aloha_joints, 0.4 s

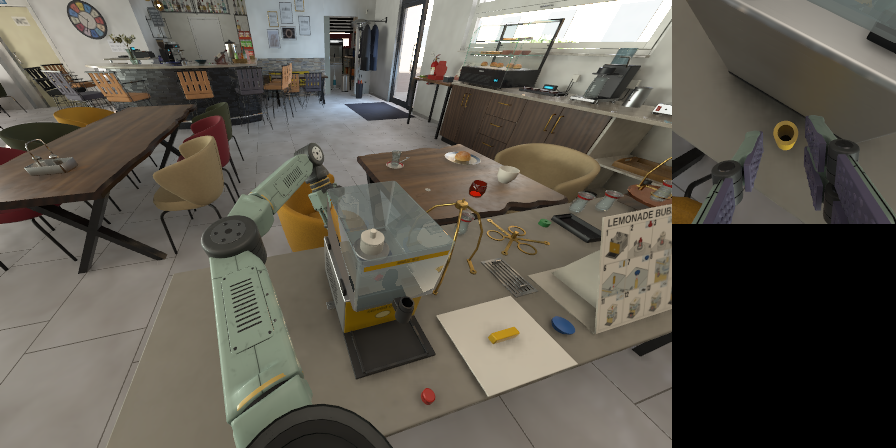R joints -25 94 86 57 58 105 105, 786 -119 109, -42 -32 -85, -60 80 0, 33. Torso joints 596. Base. Camera 241 -14 578, 77 -13 -62, -16 -99 0
[-0.435, 1.643, 1.506, 0.989, 1.007, 1.840, 1.840, 0.28, 0.596, 0.000, 0.000, 0.000]

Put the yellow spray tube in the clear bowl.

[-0.447, 1.621, 1.517, 1.033, 1.018, 1.814, 1.818, 0.28, 0.596, 0.000, 0.000, 0.000]
